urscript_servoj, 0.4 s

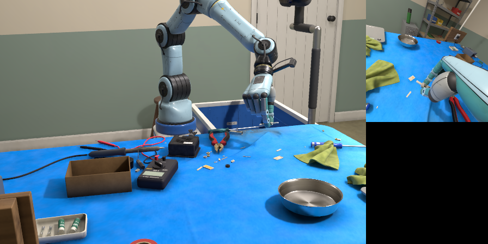R joints -115 -5 47 77 -51 44 105, 51 665 97, -11 20 -97, 68 73 7, 1, tips 18 42 148, 19 69 150, 8 53 75, -12 50 67, -26 49 61. Camera 562 1871 497, -18 -94 -29, -98 19 -3
servoj([-2.0086, -0.0826, 0.8231, 1.3476, -0.8906, 0.7700, 1.8276])
rq_move(253)
set_thumb([0.018, 0.042, 0.148])
set_index([0.019, 0.069, 0.150])
set_middle([0.008, 0.053, 0.075])
set_ring([-0.012, 0.050, 0.067])
set_little([-0.026, 0.049, 0.061])

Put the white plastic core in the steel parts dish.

servoj([-1.8647, 0.0686, 0.7735, 1.2219, -0.9322, 0.4551, 1.5877])
rq_move(255)
set_thumb([0.019, 0.052, 0.145])
set_index([0.020, 0.061, 0.147])
set_middle([0.008, 0.053, 0.076])
set_little([-0.025, 0.049, 0.060])
